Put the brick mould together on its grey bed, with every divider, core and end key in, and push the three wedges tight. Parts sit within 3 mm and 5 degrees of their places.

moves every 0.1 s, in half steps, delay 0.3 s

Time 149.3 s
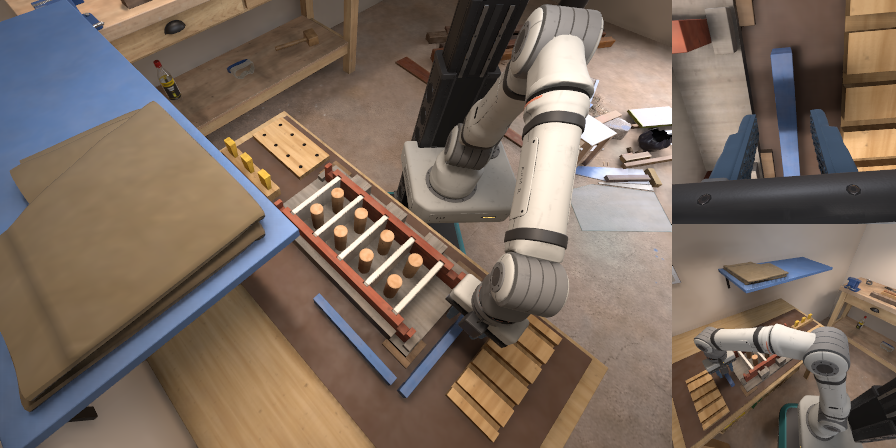C561 R561654284500600500569500428041e585570371

R485506488500502500491
R470510474
R457518461
R455520458
R461526463
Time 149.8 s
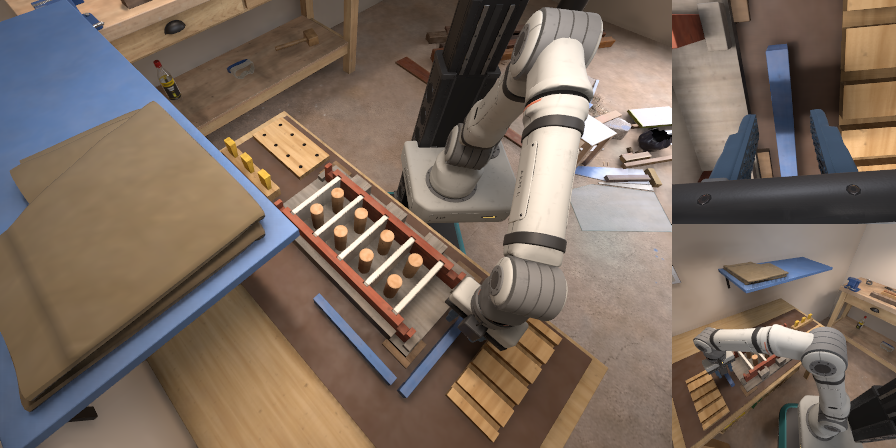C561 R561655283500600499569500427041e585571370

R471532473500500500500
R485532488
R493528497
R500516500
hold
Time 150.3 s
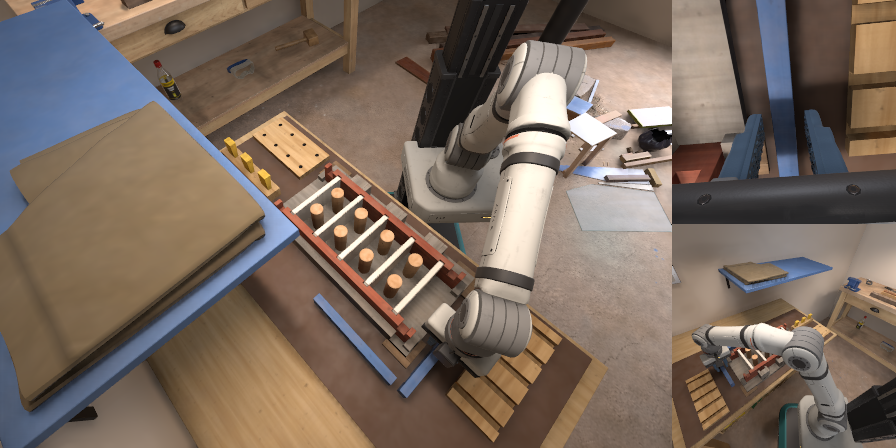C561 R551662274500600500568500427032e579577359

hold
hold
R498500501500500500468
hold
hold
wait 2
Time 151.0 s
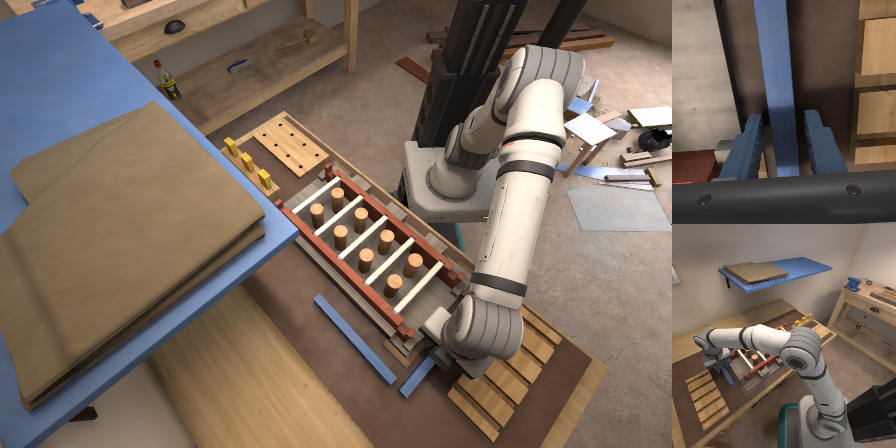C561 R551665274500600500568500427032e579578358

hold
hold
hold
hold
hold
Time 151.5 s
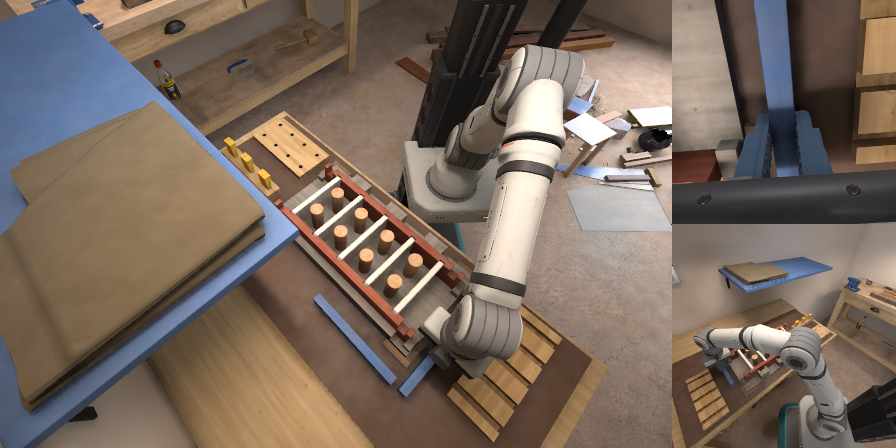C561 R550665274500600500568500427017e579578358

R500486500
R500460500
R500432507
R500414519
R497412540
R492422566
R489444580
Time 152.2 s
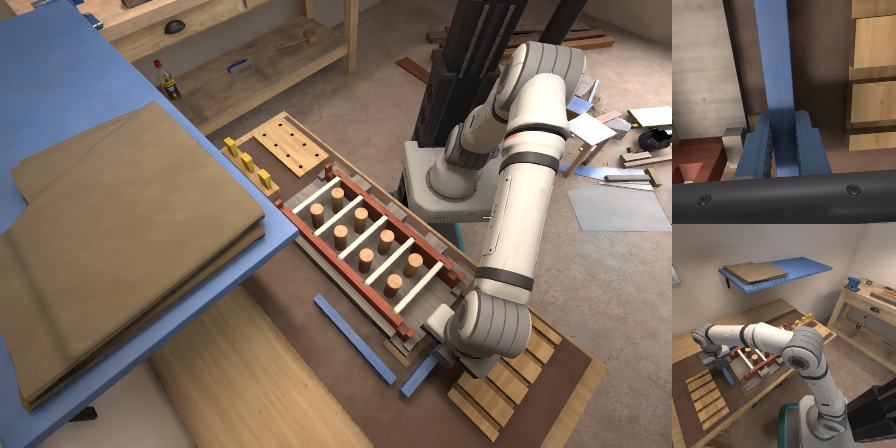C561 R550658274500600500568500427017e579576360

R489470580502498499500
R492494566
R495508548
R496510528500500500500
R497508511
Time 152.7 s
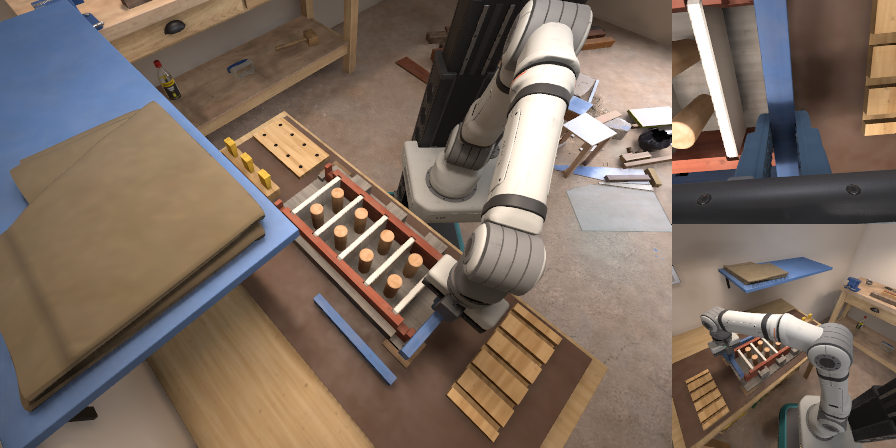C561 R549642289500600499569499427017e582569375

hold
hold
hold
R499500498493500497500
R500504496484502493500
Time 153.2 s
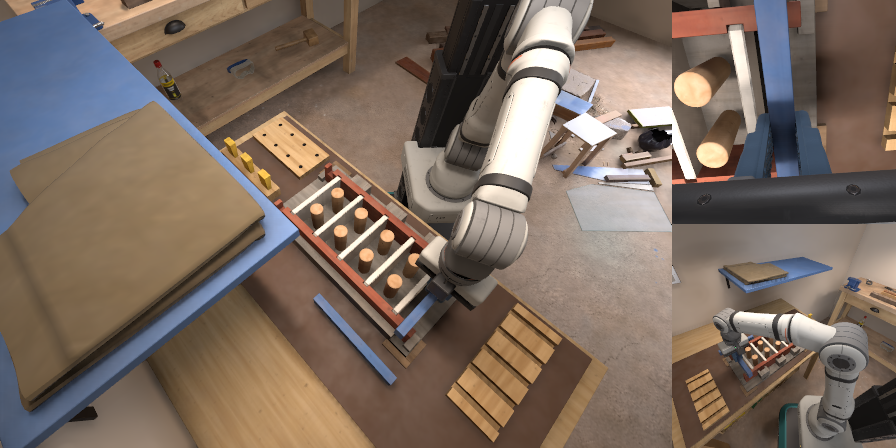C561 R548644296501600500569499428017e584567381

R499508498481502493500
R500510500
R500512500
R499510498
R499506498
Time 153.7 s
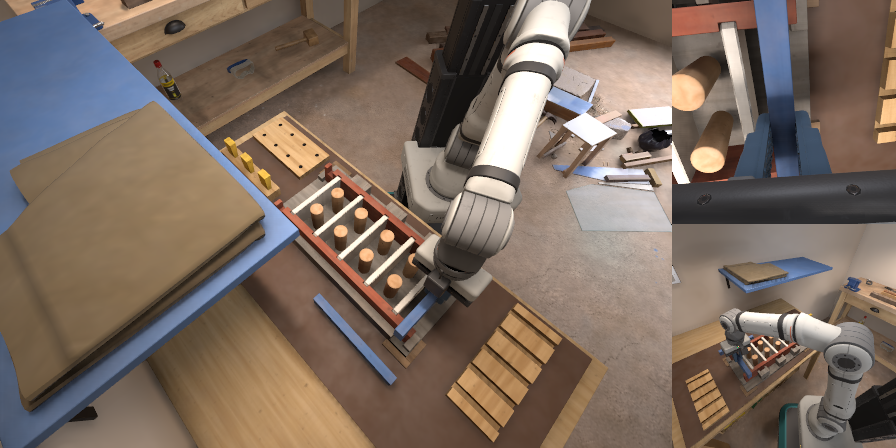C561 R548644296504600492568491427017e584566383

R499504498
R499508498501500497500
R500510500502500496500
R500512500504500495500
R500510500
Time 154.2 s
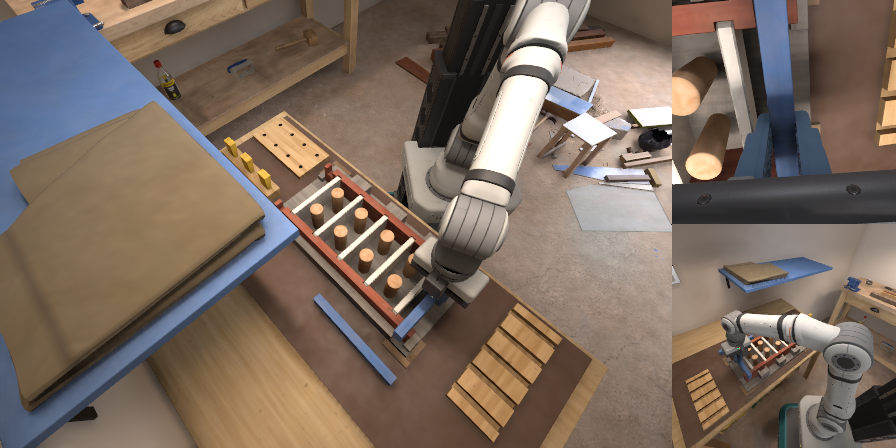C561 R548647295505599490568490428017e584567383

R498508501
hold
R498504504
R496504505
R496506505
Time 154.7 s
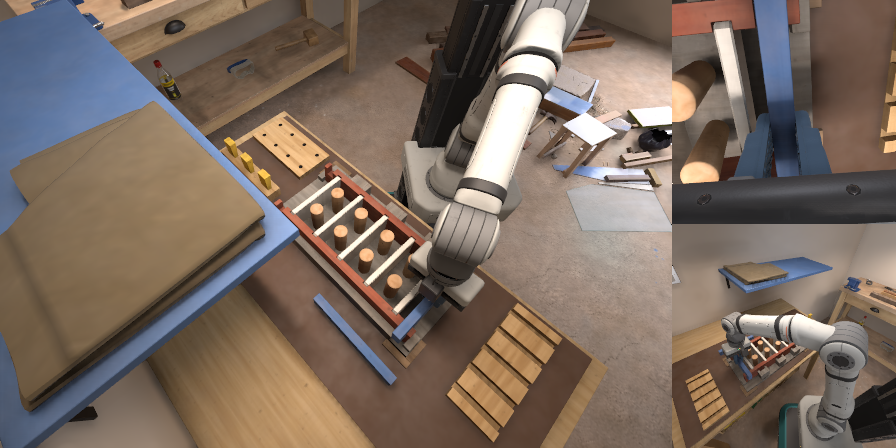C561 R548650295507599492568489427017e582567381

R497506502503500501500
R498506501504500502500
R498508501506500506500
R500510500510500508500
R502510499511500510500
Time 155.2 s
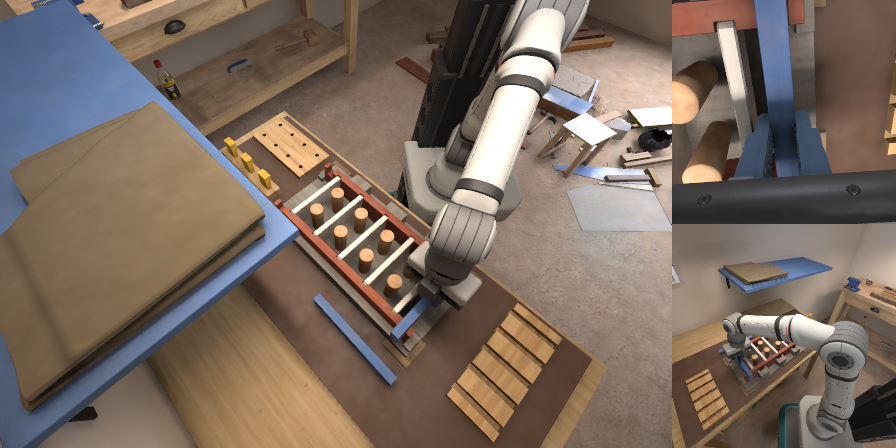C561 R547651296507599493568490427017e582567381

R502512499507500507500
R502510499
R502510499
R500512500
R502510499
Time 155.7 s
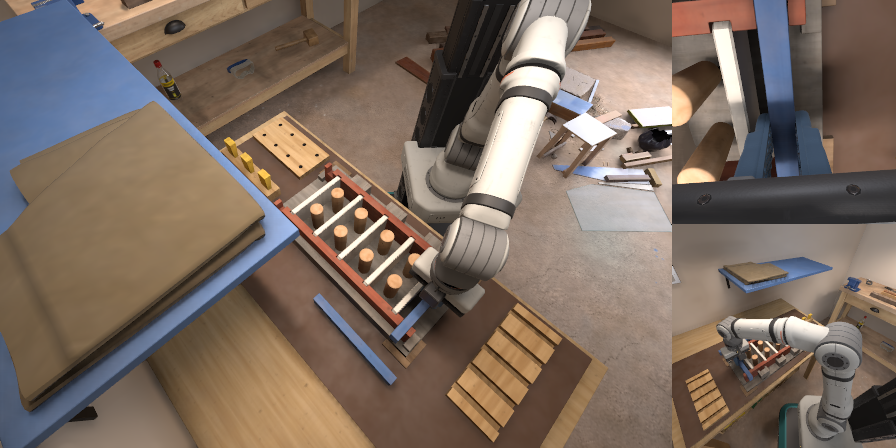C561 R547653296501600499569499427017e582568378

hold
hold
R500500500
hold
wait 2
R500500500500500500510
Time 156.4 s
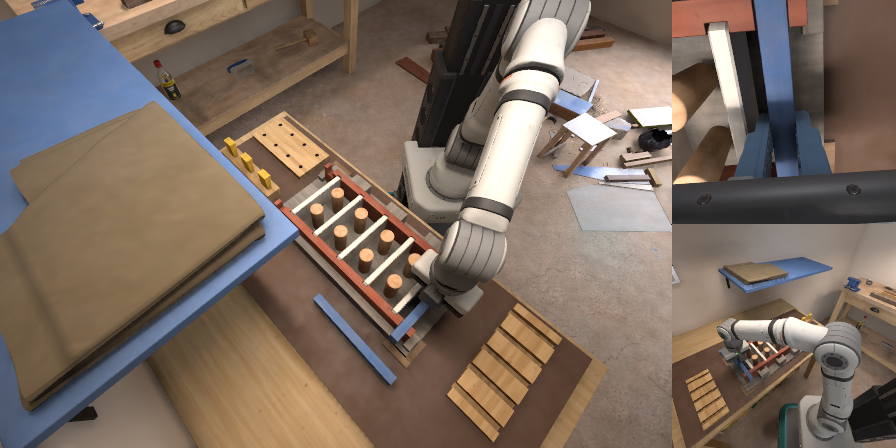C561 R547655296501600499569499427017e582568378

R500500500500500500508
hold
hold
R500494500
R500474500
R497456499502498499500
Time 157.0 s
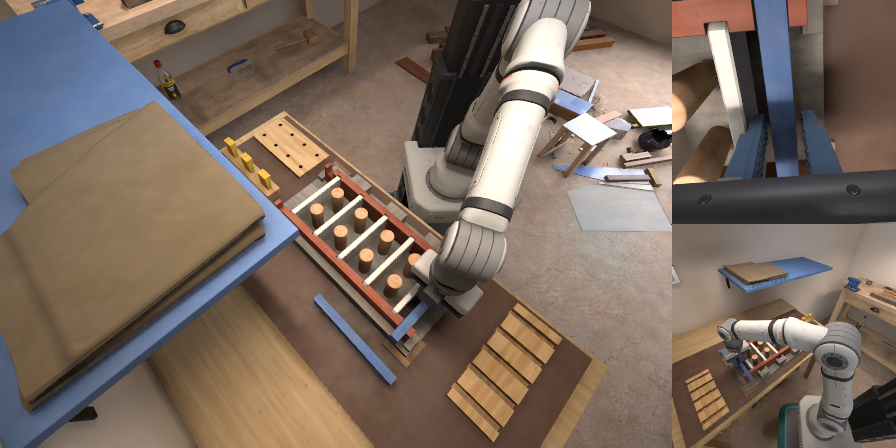C561 R547655296501600499569499427025e582568378

R488450496501490502500
R476458491501480502500
R465474486500470500500
R458488486500464500500
R456496483500460500500
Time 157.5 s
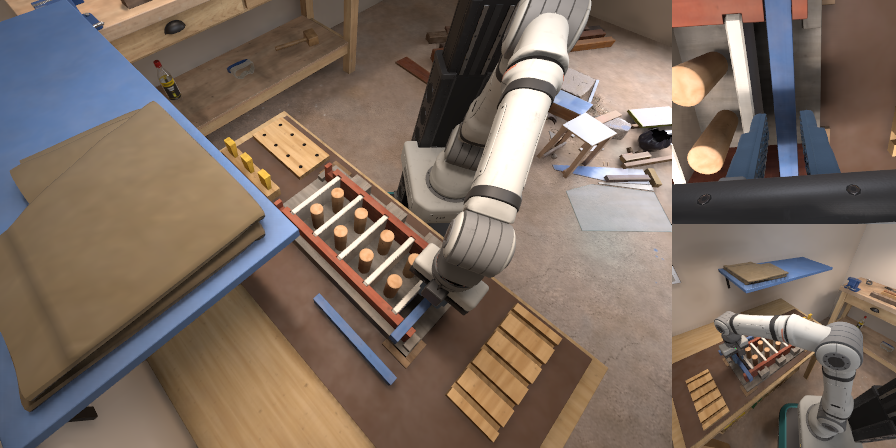C561 R546648295501600500570499429025e582568379

R455498485500460500500
R454502484500462500500
R454504484499462503500
R457502484499462503500
R457504484500462500500
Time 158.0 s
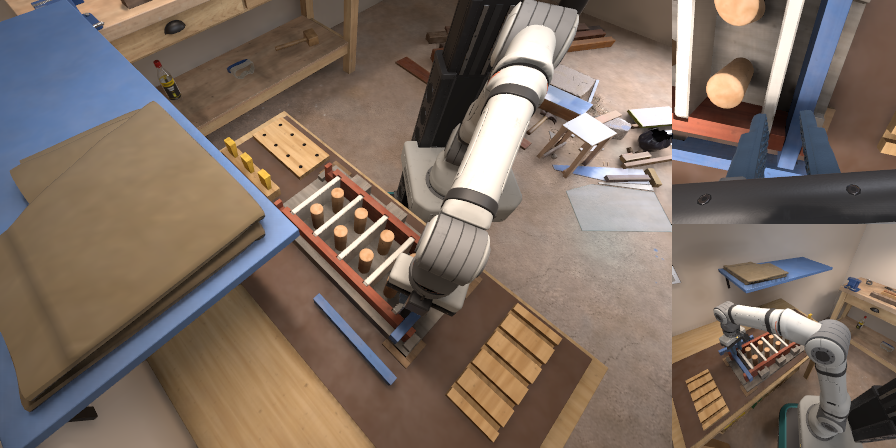C561 R535644291501600500590499457025e578570374

R457506484500462500500
R454506484500462500500
R457504484499462503500
R455508485498462501500
R457510484500462500500
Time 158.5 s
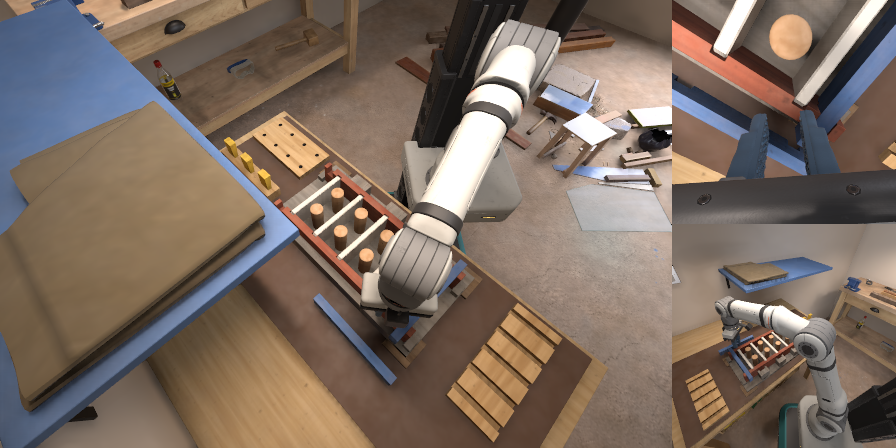C561 R525645288501600500599499486025e571574367

R454508484500462500500
R454510484501462502500
R457510484499462503500
R457512484498462501500
R457514484500462500500
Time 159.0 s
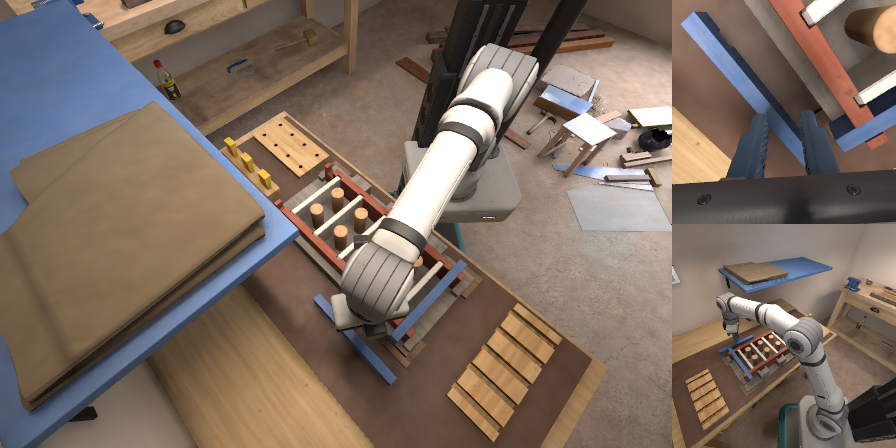C561 R512647283501600500597499524025e564580361

R457516484500464500500
R462516484501466502500
R467516488498472501500
R473516491498476501500
R480518494500482500500
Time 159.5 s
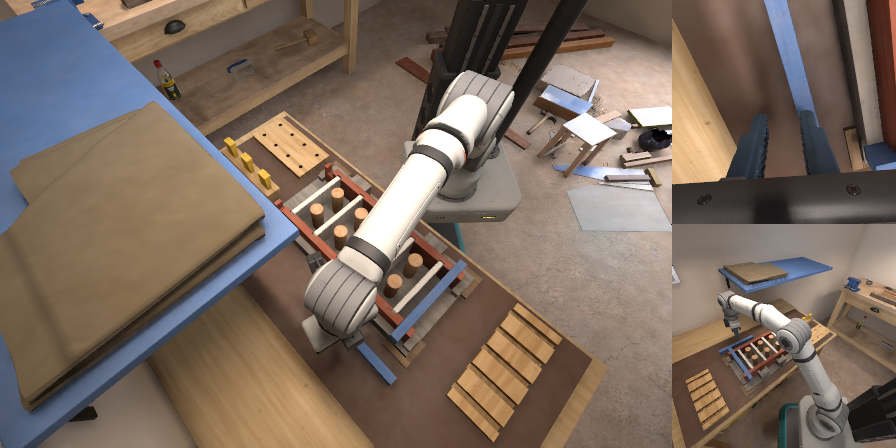C561 R502651279501600500584499554025e557587355

R487516494501488502500
R493512497
hold
hold
R515504486500498500511
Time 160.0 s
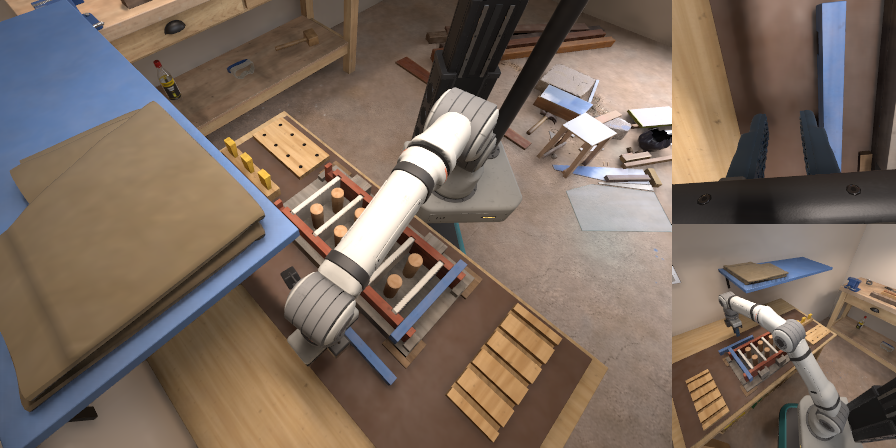C561 R496655277500600500574500567025e552592351

R530508469
R546514453500494500500
R548516449499494498500
R545524455497494499500
R534532467
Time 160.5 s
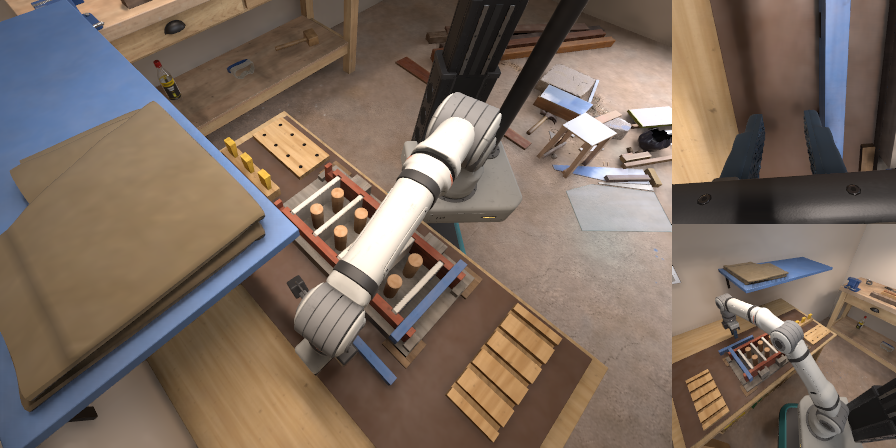C561 R500657273500600500573500568035e553592349

R517532482500498500500
R506528491
R502518499
R501506502
hold
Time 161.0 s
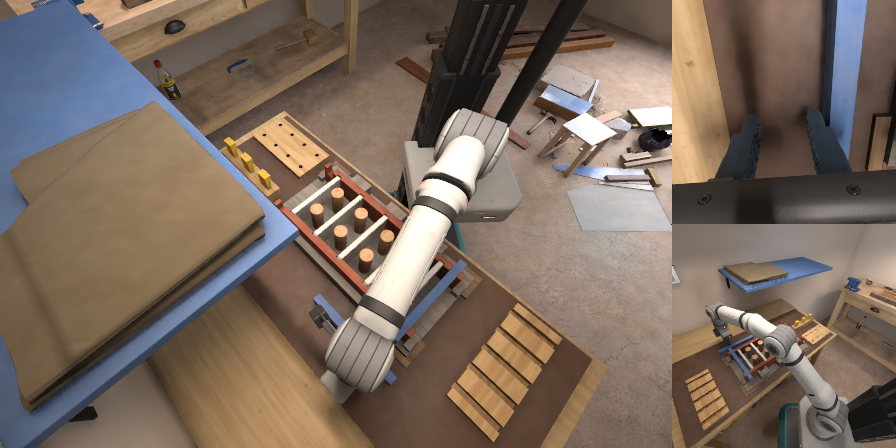C561 R508663265500600500570500571036e556595344

hold
R500480500
R500462504
R500454523500502500500
R501464547500504500500
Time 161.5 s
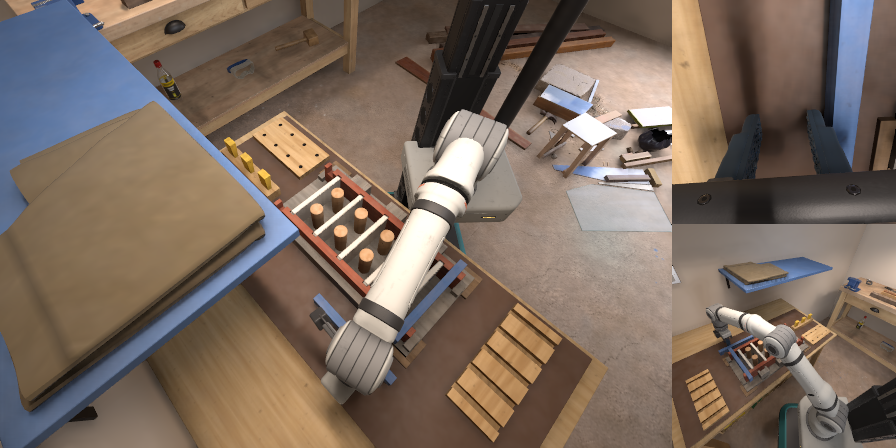C561 R508665265500600500570500571036e556596344

R501482566500506500500
R502500572500506500500
R499524555
R500536531500502500500
R501540509
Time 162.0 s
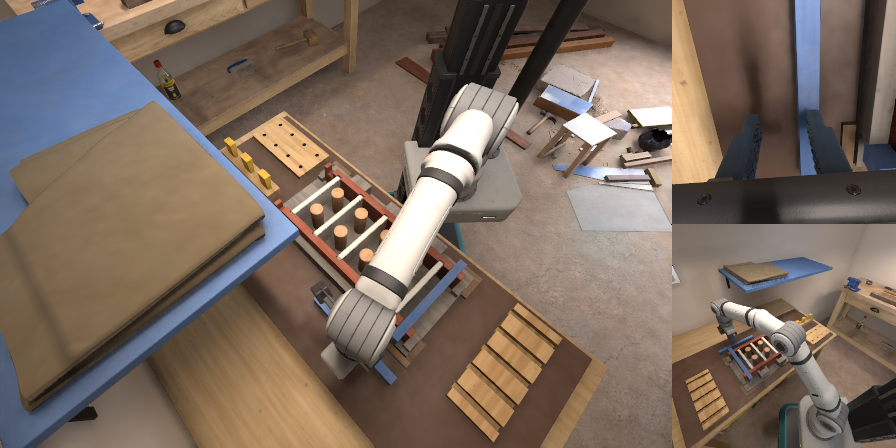C561 R509657274500600500572500569036e559589350

R499530503
R498516501
hold
hold
R500500500
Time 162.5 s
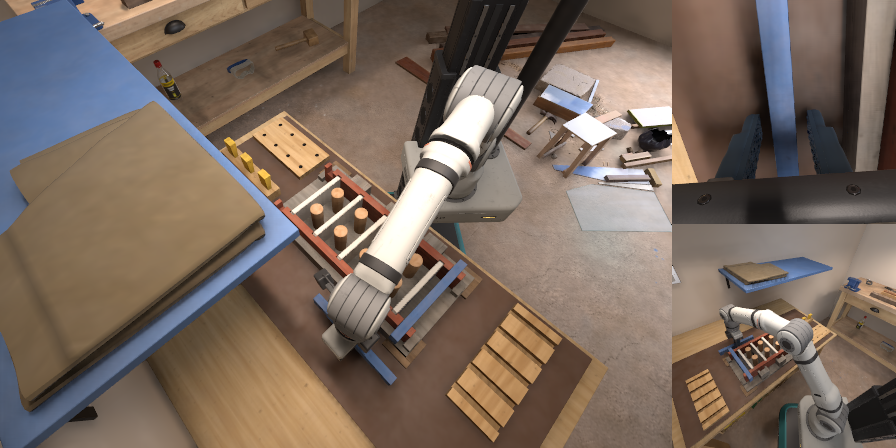C561 R509665280500600500573500568036e560585355

R500500500501500502464
hold
R500500500500500500500
R500500500
hold
hold
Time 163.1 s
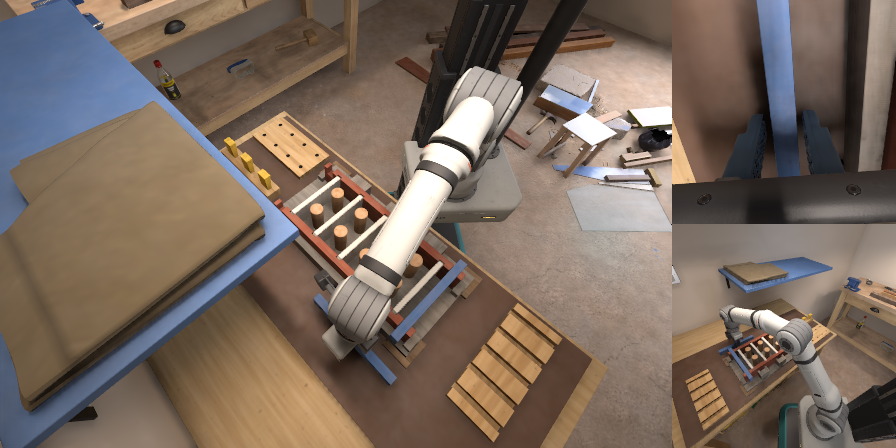C561 R508665280499600500573500568024e560585355

R500496500
R501476502
R499452506500504500500
R496428519500510500500
R490420532500518500500
R485422552498526501500
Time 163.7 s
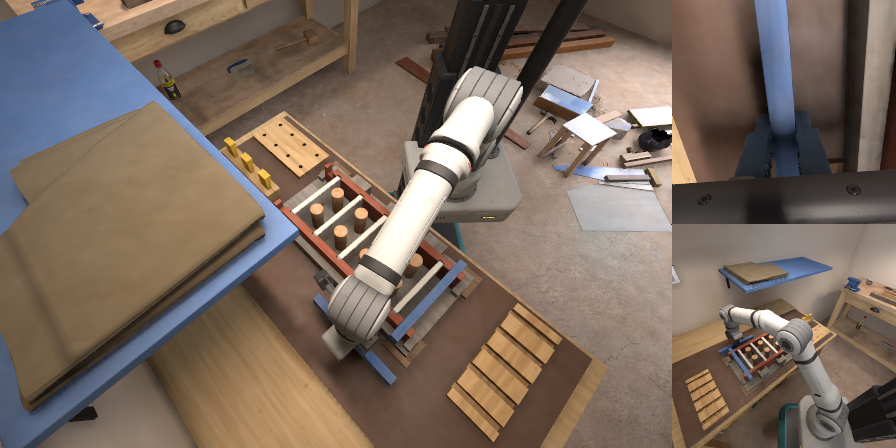C561 R508664280500600500573500568017e560585355

R483432563497534502500
R482448570496538505500
R482458570497538507500
R480470569501536502500
R477474569504536495500
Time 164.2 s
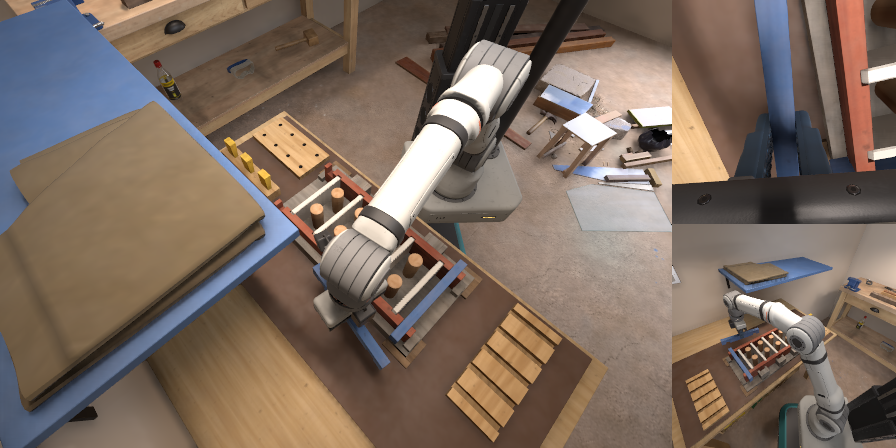C561 R506648288499600499582501557017e563578364

R475480570503538493500
R478482570501538494500
R479486572501538497500
R478490570501538497500
R479494572500538500500
